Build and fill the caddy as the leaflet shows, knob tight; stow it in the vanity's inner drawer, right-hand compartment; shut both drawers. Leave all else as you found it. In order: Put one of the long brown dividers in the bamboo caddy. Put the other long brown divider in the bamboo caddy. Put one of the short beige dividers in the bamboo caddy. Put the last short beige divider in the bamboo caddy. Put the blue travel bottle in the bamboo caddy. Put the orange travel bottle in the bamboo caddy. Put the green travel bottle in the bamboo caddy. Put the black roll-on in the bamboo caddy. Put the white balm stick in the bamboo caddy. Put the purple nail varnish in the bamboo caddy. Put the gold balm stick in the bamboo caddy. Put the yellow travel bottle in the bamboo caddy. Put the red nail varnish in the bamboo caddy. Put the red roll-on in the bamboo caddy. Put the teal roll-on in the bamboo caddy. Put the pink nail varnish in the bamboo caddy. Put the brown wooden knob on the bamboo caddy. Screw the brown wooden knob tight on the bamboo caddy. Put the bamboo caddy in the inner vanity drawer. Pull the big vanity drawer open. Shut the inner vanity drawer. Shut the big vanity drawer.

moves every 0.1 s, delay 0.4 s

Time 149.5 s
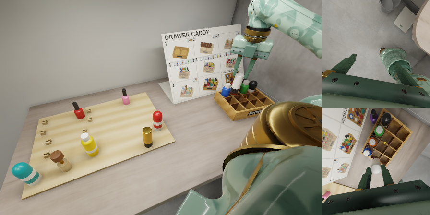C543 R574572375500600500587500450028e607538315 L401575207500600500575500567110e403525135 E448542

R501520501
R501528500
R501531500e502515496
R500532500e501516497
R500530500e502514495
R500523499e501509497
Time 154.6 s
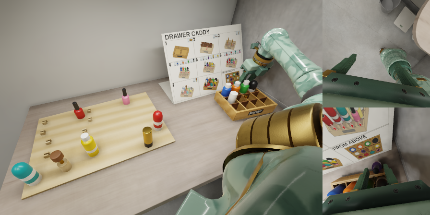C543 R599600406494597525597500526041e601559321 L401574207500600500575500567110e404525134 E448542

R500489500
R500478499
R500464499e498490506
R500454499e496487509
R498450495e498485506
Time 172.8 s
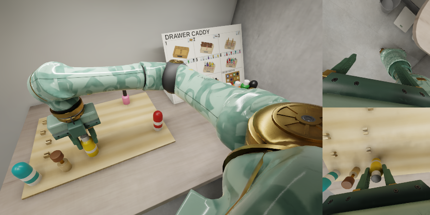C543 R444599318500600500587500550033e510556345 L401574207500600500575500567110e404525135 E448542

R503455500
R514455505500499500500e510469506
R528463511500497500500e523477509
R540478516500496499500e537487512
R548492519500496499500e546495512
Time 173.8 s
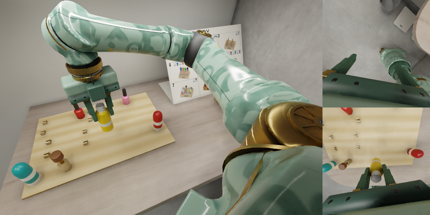C543 R462575325499600500584500555033e524539351 L401575207500600500575500567110e404525134 E448542

R552500520500495499500
R552500520500496499500
R552500520500496499500
R552500520500495499500
R552500520500495499500
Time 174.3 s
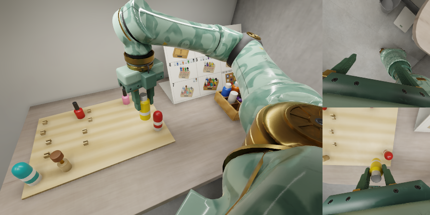C543 R490575337499600500578500562033e555540352 L401574207500600500575500567110e404525134 E448542

R552500520500495499500
R552499520500496499500
R551499520500496499500
R552500521500495499500
R552500521501495499500e525502470
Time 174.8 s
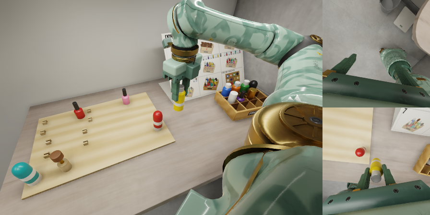C543 R517575348499600500572501569033e585538339 L401575207500600500575500567110e404525134 E448542

R551499520501496499500e521507473
R551499520500496499500
R552500520500495499500
R552500520500495499500e511508482
R552499520501495499500e506510489
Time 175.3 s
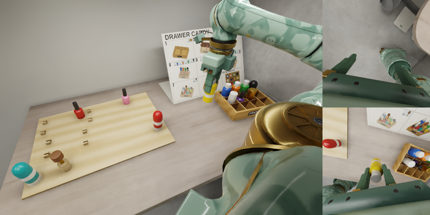C543 R545575359500600500566500575033e603536322 L401575207500600500575500567110e404525134 E448542

R552499521501495499500
R551500521500496499500e503501494
R551500520500496499500
R551499520501495499500
R549499520501496499500
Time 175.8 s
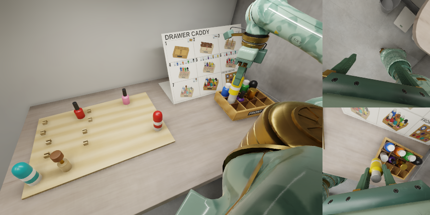C543 R572575370500600500559500581033e609540312 L401575207500600500575500567110e404525134 E448542

R545499518501496499500
R535499514501497499500
R525499510500498499500
R513499505
hold
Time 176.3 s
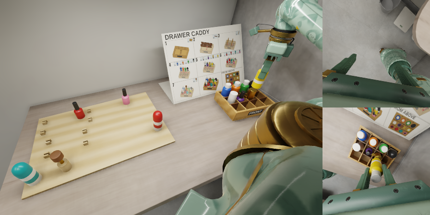C543 R599575380499600500552501585033e609541312 L401574207500600500575500567110e404525134 E448542

hold
hold
R500507502
R500515502
R500523502
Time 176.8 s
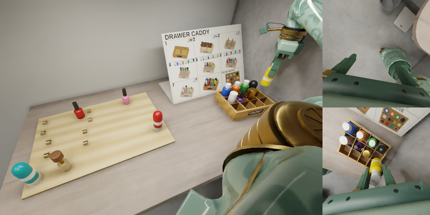C543 R608575384500600500550500587033e607542315 L401575207500600500575500567110e404525134 E448542

R501527501
R500529500
R500528500
R500526500
R500524500e500512498
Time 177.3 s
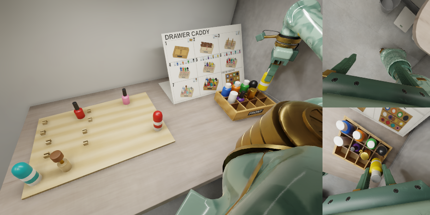C543 R608583385500600500550500587033e607545315 L401574207500600500575500567110e404525134 E448542

R500518499e501510498
R500511499e499507497
R500505500
hold
hold
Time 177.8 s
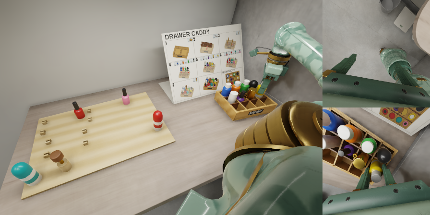C543 R608597385500600500550500587033e608550313 L401574206500600500575500567110e404524134 E448542

hold
R501501500500500500510
hold
hold
hold
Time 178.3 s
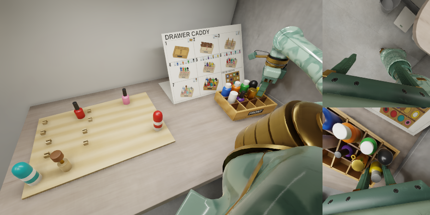C543 R608599385500600500550500587033e608553313 L401575207500600500575500567110e404525135 E448542

R500497499
R500489499
R500479500
R499465500
R494458499500500500497e500482503
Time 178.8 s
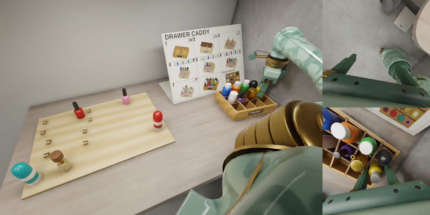C543 R608599385500600500550500587043e608553313 L401574207500600500575500567110e404525134 E448542

R477468497e500487501
R459483495501500501500e501492499
R449494493501500502500e501495499
R446498492e499496502
R445500492500500502500
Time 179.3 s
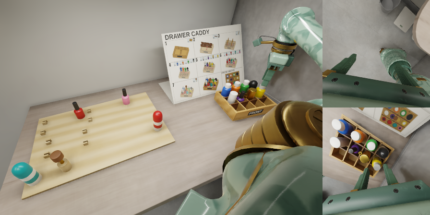C543 R606584385500600501550499587040e608547314 L401575207500600500575500567110e403525135 E448542

R444500493501500503500
R445500493501500503500
R446500492501500503500e491498514
R444500492e488499518
R444500493501500503500e485499521
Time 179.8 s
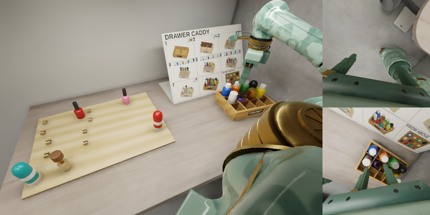C543 R578581381498600503550499587040e608543315 L401574207500600500575500567110e404525135 E448542

R445500493
R445500492501499503500
R445500492501499503500
R445500493501500503500
R445500493
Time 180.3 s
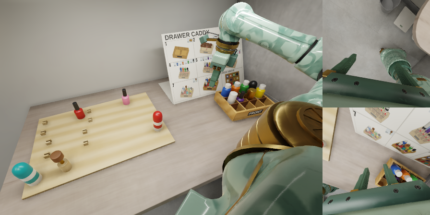C543 R548582377494600505550499586040e602542323 L401575207500600500575500567110e403525135 E448542

R446500493501500502500
R446499493501500503500
R446499492501500503500
R446500492502500503500
R446500493
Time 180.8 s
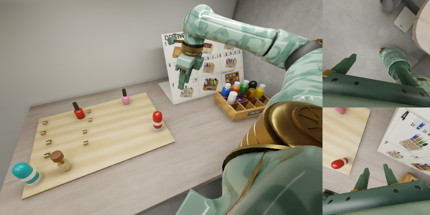C543 R518582373491599506550500587040e589539336 L401575207500600500575500567110e403525135 E448542

R446499493501500502500
R446499493501500503500
R446499493502500503500
R446499493502500503500e453497508
R445500493e451496505
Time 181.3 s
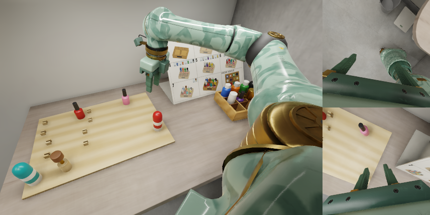C543 R489582369487599508550500587040e568539348 L401575207500600500575500567110e403525135 E448542

R445499493502500502500e452497501
R446498493502500503500e452498497
R447499493502500503500
R446500494502500503500
R446500494
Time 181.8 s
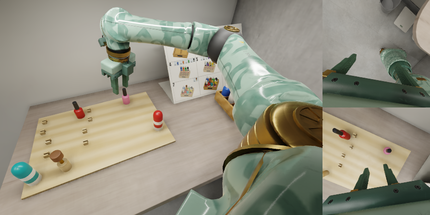C543 R459581365484598510550500587040e543537353 L401574206500600500575500567110e404524134 E448542

R448500494501500503500
R453500494502500503500
R467506496
R482511498
R494508501
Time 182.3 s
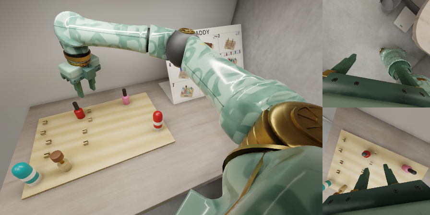C543 R430582361480597511550500587040e515537349 L401575207500600500575500567110e404525135 E448542

hold
R501500501
hold
hold
hold
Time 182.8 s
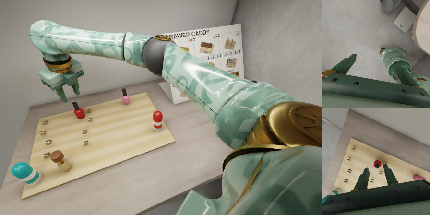C543 R417585360479597513550500587040e500539342 L401575207500600500575500567110e404525134 E448542

R500507500
R500516500
R500522500
R500524499
R500521499
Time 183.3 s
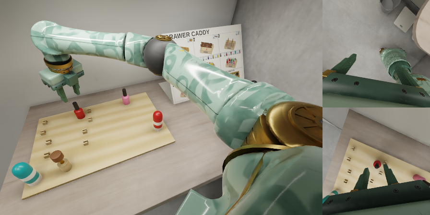C543 R417586360478597513550500586040e500539342 L401575207500600500575500567110e404525135 E448542

R501516500
R501508500500500501500
hold
hold
R500499500500500500460
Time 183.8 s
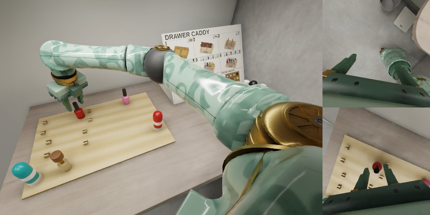C543 R417597360478597513550499587040e500545342 L401575207500600500575500567110e404525135 E448542

hold
hold
hold
R501498499
R503489499
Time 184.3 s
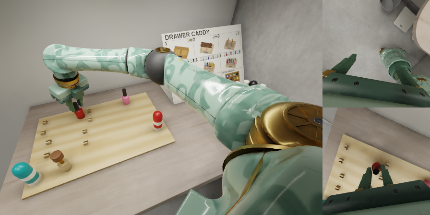C543 R417599360478597513550500587015e501546342 L401575207500600500575500567110e404525135 E448542

R508480500
R523478500
R540482501
R551488502e551491520
R556493501
R557495501
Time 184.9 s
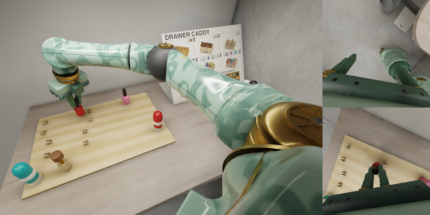C543 R420593360477597513550500587015e503544343 L401575207500600500575500567110e404525135 E448542

R558495501
R557494501
R556495501
R557495501
R557495501
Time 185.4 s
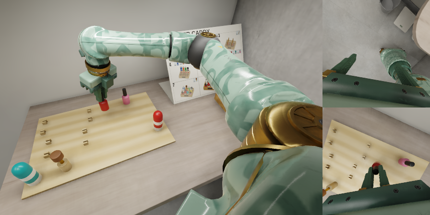C543 R447588361477596514550500587015e529540352 L401574207500600500575500567110e404525134 E448542

R557494501
R556495501
R557495501
R557495501
R557495502
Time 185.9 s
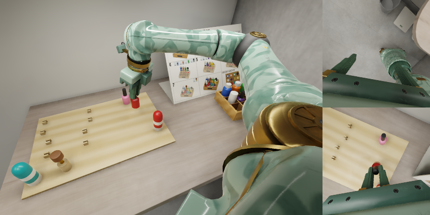C543 R478585361477596513550500587015e559540351 L401574207500600500575500567110e404525134 E448542

R557495501
R557494501
R556494501e538504461
R556495501e532507461
R557495501e527506461
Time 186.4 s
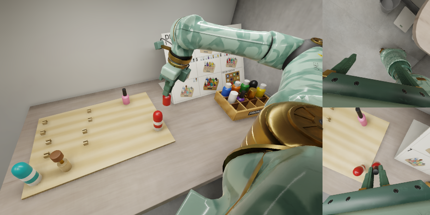C543 R508582362477596513550500587015e587539338 L401574207500600500575500567110e404525134 E448542

R557495502e524506461
R557495502e520505462
R557495501e515505466
R556495501e512505469
R555495501e509504473
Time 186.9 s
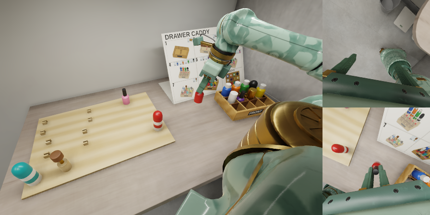C543 R538579363477596513550500587015e607541316 L401574207500600500575500567110e404525134 E448542

R552495501e507503477
R541496501e504502485
R527497501
R514498501
hold
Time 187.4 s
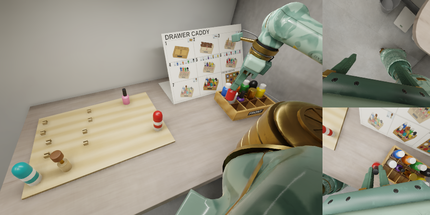C543 R568577364477597513550500586015e615545298 L401575207500600500575500567110e404525135 E448542

R501500500500499500500
hold
R500500500500500500500
R500501500
R500509500
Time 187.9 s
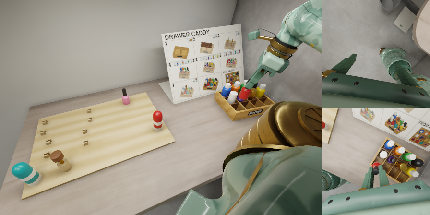C543 R578576364478597513550500586015e616545293 L401575207500600500575500567110e404525135 E448542

R500519500
R500527500e499519496
R500532500e498522496
R500532500e498521495
R500529500e498518495
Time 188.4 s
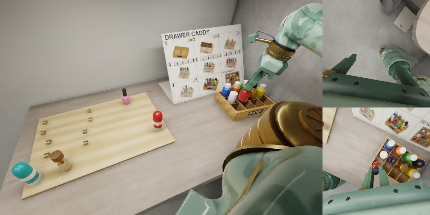C543 R578579364478597513550500587015e616546293 L401575207500600500575500567110e404525135 E448542

R500523499e498514497
R501516499
R500507500
hold
hold
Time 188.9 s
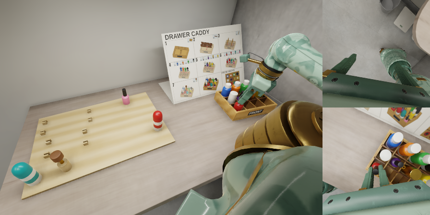C543 R578596364478597513550500587015e615556291 L401574207500600500575500567110e404524134 E448542

hold
R500499499500500500510
R500499499500500500509
hold
R501500500
R501495500
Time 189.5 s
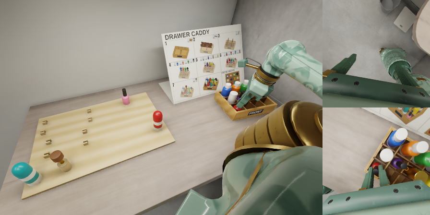C543 R577599364478597513550500587015e615559291 L401575207500600500575500567110e404525135 E448542

R500485500
R499471500e502485505
R498459499e503478505
R487462496499500499537e502473509
R468477493498500498500e499477515
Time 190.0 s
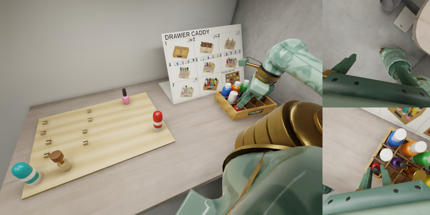C543 R578597364478597513550500587024e615558291 L401575207500600500575500567110e403525134 E448542

R454490490498500496500e495481522
R448497488498500496500e493483525
R447499488497500496500e490484531
R448500487497500496500e485487537
R448500488498500497500
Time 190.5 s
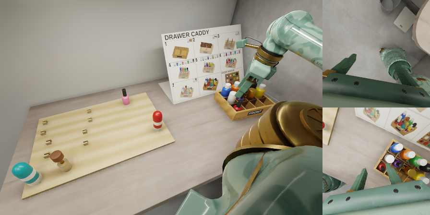C543 R568581362480597512550500587061e616547295 L401575207500600500575500567110e403525135 E448542

R447500488498500497500
R448500488497500496500
R448500488497499496500
R448500488498499497500
R448500488498500497500
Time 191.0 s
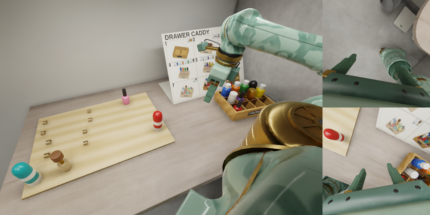C543 R540581356488599508550499586061e609539313 L401575207500600500575500567110e403525135 E448542

R449500488497500497500
R451500489498500497500
R460504491499500497500
R476510494499500498500
R490511497
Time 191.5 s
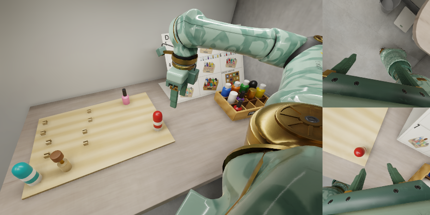C543 R511581349496600503550500587061e587538338 L401575207500600500575500567110e403525135 E448542

hold
R500501500
hold
hold
R501508499
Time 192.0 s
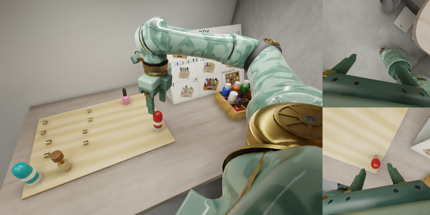C543 R496585345501600500550500587061e567543348 L401575207500600500575500567110e404525135 E448542

R501517497
R501524497e502503499
R500526498
R500522499
R501517500
R501509500
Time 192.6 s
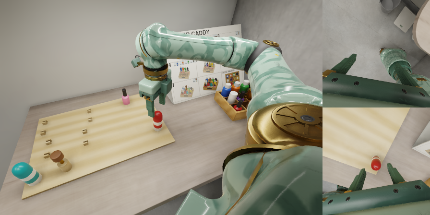C543 R496589345500600500550500587061e568544348 L401575207500600500575500567110e404525135 E448542

hold
hold
R500499500500500500460
R500500500500500500460
R500500500500500500460
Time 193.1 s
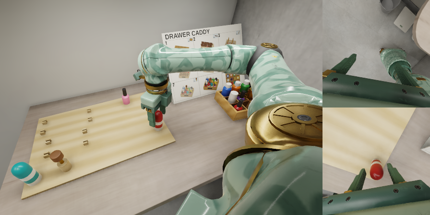C543 R497599345500600500550500587061e569545348 L401574207500600500575500567110e404525134 E448542

hold
R500498499
R500490499
R501479500
R502466500
R505457501
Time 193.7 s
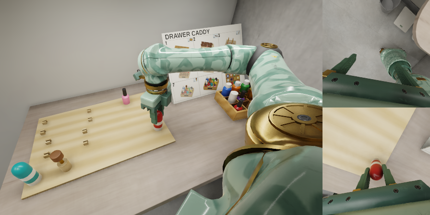C543 R497599345500600500550500587033e569545348 L401574207500600500575500567110e404525134 E448542

R519460505
R535470508
R546484510
R551494512
R553499512
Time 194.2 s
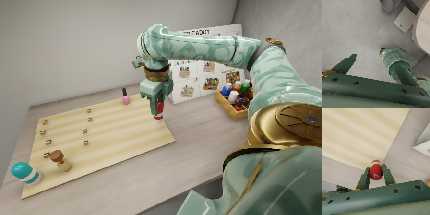C543 R497585345500600500550500587033e569542348 L401574207500600500575500567110e404524134 E448542

R553500512
R554500512
R553499512
R553499512e527504466
R553500512
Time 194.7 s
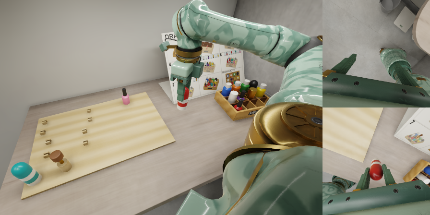C543 R521577350500600500550500587033e590537335 L401574206500600500575500567110e404525134 E448542

R553500513
R553499513
R553499512e512508476
R553500512e509509480
R551500512e506509485
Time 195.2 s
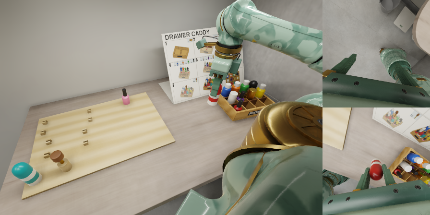C543 R549578357499600500550500587033e607538316 L401575207500600500575500567110e404525135 E448542

R546499511e504508490
R536499509e502506495
R525499506
R513499503
R504499501
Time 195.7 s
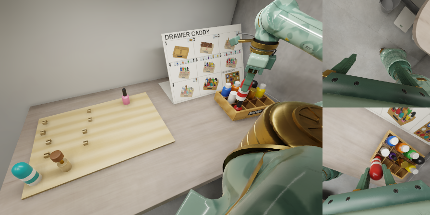C543 R577577364500600500550500587033e613542304 L401574207500600500575500567110e404525134 E448542

R500499500500500500500
hold
R500501500
R500509500
R499519501
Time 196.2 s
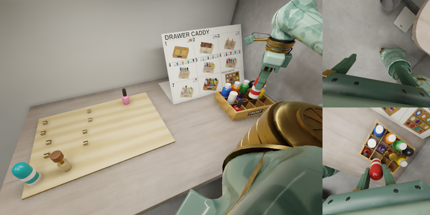C543 R589578367500600500550499587033e614544302 L401575207500600500575500567110e404525135 E448542

R499527501e499519498
R500531500e498523498
R500532500e498522497
R500529500e498519497
R500522499e498515497 Le500500500
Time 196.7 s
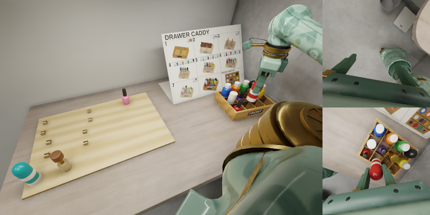C543 R589584367500600500550500587033e613546302 L401575207500600500575500567110e403525135 E448542

R500514499e498510499
R500507499
hold
hold
hold
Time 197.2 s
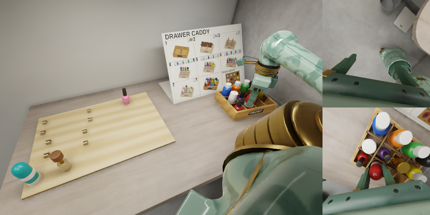C543 R589598367500600500550500587033e613557300 L401574207500600500575500567110e404525134 E448542

R500501500499500500510
hold
hold
hold
R501494500
R501484500
